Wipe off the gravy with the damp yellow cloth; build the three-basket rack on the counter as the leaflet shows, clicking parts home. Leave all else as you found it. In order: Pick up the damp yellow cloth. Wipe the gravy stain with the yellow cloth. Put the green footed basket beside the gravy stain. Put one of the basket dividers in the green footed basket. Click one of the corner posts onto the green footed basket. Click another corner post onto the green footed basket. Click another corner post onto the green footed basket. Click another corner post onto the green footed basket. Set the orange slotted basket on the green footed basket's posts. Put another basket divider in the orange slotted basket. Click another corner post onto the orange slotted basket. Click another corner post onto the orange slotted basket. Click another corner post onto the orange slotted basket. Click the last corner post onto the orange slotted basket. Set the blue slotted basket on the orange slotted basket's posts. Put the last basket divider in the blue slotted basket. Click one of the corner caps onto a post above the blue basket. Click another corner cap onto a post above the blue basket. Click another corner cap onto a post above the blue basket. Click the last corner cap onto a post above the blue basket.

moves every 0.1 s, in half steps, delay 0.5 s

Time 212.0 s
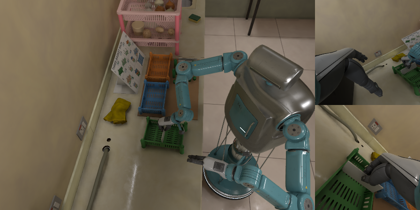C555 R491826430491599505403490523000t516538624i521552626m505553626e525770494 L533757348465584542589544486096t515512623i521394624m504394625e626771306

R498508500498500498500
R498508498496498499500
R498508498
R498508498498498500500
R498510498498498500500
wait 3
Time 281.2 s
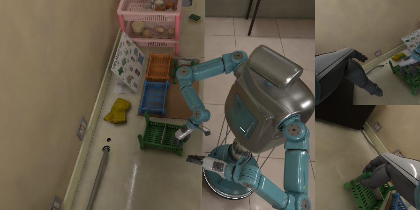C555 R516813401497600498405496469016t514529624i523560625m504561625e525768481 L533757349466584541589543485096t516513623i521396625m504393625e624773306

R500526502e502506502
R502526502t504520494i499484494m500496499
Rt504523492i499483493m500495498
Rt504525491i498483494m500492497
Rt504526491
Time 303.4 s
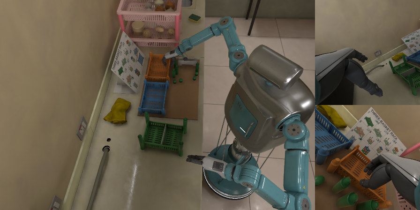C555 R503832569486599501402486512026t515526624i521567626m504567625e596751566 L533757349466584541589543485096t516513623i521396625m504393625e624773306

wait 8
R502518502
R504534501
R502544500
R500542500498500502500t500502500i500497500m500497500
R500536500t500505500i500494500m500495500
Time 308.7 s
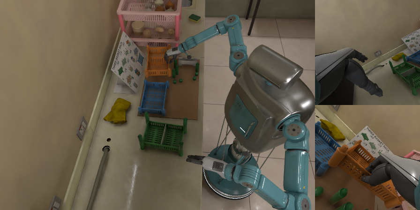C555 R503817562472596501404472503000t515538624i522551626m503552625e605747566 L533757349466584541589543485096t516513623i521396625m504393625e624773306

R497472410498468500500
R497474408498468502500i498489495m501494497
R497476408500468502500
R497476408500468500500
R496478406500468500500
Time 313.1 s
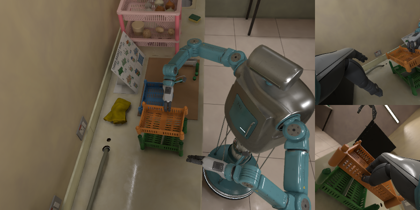C555 R500795445494596472479472407000t515538624i522551626m504552626e544767540 L533757349466584541589543485096t516513623i521396625m504393625e624773306

hold
hold
hold
hold
R500500500
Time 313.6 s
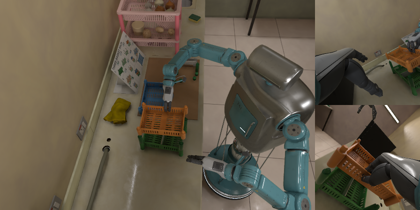C555 R500795445494596472479472407000t515538624i522550626m504552626e544767540 L533757349466584541589543485096t516513623i521396625m504393625e624773306

R502506498497502504500
R504512498493502509500
R504518498491502509500
R504524500
R502526500
R500524500
R500516498
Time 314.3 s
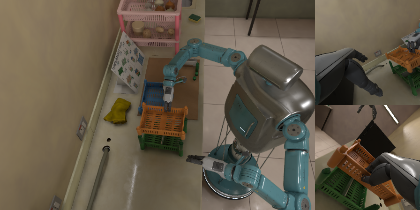C555 R500796445492595471479470407000t515538624i522550626m504552626e545768541 L533757349466584541589543485096t516513623i521396625m504393625e624773306

hold
hold
Rt502516494
hold
hold
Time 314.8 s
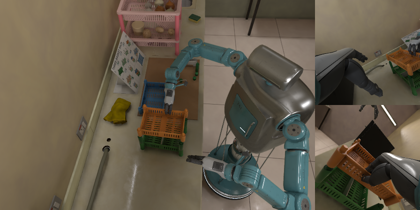C555 R500802445489594468479467408000t515538624i522550626m504552626e547770542 L533757349466584541589543485096t516513623i521396625m504393625e624773306

hold
hold
hold
hold
hold
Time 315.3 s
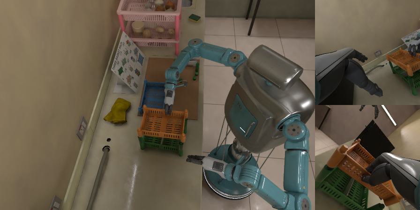C555 R500802444489594468479467408000t515538624i522550626m504552626e547770542 L533757349466584541589543485096t516513623i521396625m504393625e624773306

hold
hold
hold
hold
hold
Rt503516494
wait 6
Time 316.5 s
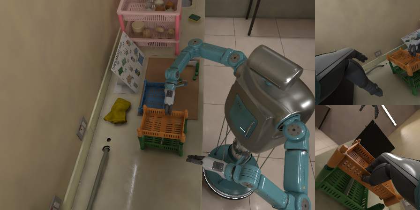C555 R500802444489594468479467408000t515538624i522550626m504552626e547770542 L533757349466584541589543485096t516513623i521396625m504393625e624773306

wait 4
R500498500500504500500
R498498500502508500500
R498498498502508498500
R500498498502506498500
R502498500502504498500
hold
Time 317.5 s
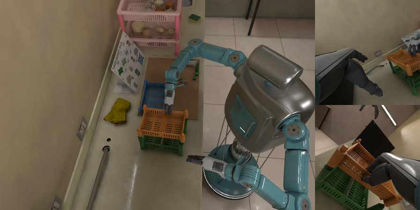C555 R500802444489594468479467408000t516538624i522550626m504552626e547770542 L533757349466584541589543485096t516513623i521396625m504393625e624773306

hold
hold
hold
hold
hold
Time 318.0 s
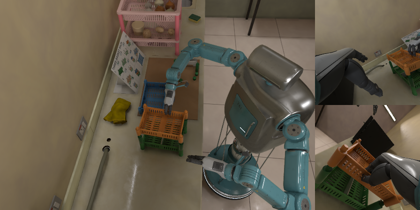C555 R500802444489595471473469409000t516538624i522550626m504552626e546769542 L533757349466584541589543485096t516513623i521396625m504393625e624773306

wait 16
Rt504516494i498489495m501493496
hold
hold
hold
R500502498500500502500
R500508498500498502500
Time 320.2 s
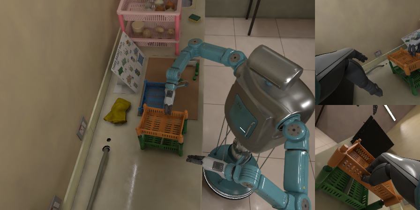C555 R500802444489595471473469409000t516538624i522550626m504552626e546769542 L533757349466584541589543485096t516513623i521396625m504393625e624773306

R500512498502496500500
R500512500
R500510500
R500512502
R500516502
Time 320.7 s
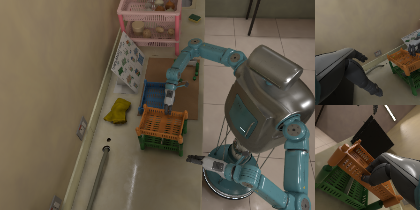C555 R500803444488595472473469409000t516538624i522551625m505552626e546769542 L533757349466584541589543485096t516513623i521396625m504393625e624773306

R500500500500500500500
hold
hold
hold
hold
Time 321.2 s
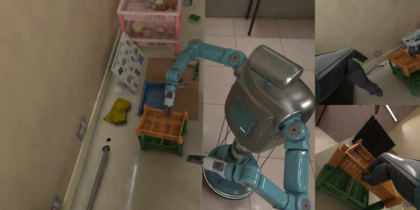C555 R500804444489595472475470408000t516539624i522551626m505552625e546770541 L533757349466584541589543485096t516513623i521396625m504393625e624773306

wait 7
R500498500
R500488500
R500478500500500500500
R500482502
hold
R500498500500500500500
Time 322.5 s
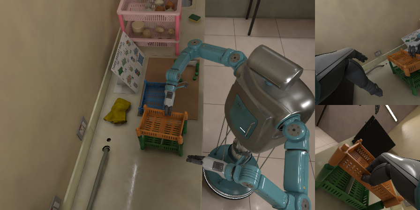C555 R500804444489595472475470408000t516539624i522551626m505552625e546770541 L533757349466584541589543485096t516513623i521396625m504393625e624773306

hold
hold
hold
hold
hold
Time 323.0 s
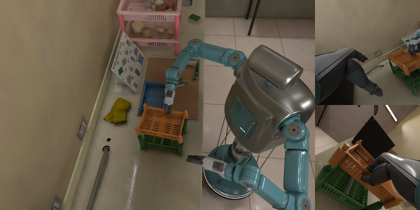C555 R500801444489595472475470408000t517538624i522551626m505552625e546769542 L533757349466584541589543485096t516513623i521396625m504393625e624773306

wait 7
Rt502515494
hold
hold
hold
hold
hold
hold
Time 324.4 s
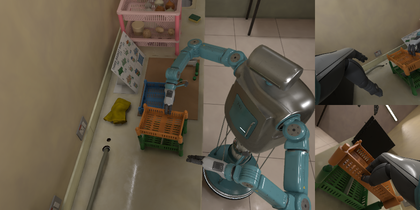C555 R500801444489596472474471408000t516538624i522551626m505552625e546769541 L533757349466584541589543485096t516513623i521396625m504393625e624773306

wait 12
R500502500498498502500
R500504502497496504500
R500504502497494504500
R500504502497494504500
hold
hold
hold
hold
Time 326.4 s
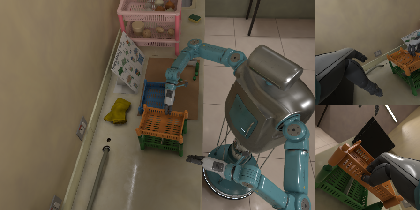C555 R500802444488595471476469408000t516538624i522551625m505552625e546770542 L533757349466584541589543485096t516513623i521396625m504393625e624773306

hold
hold
hold
hold
hold
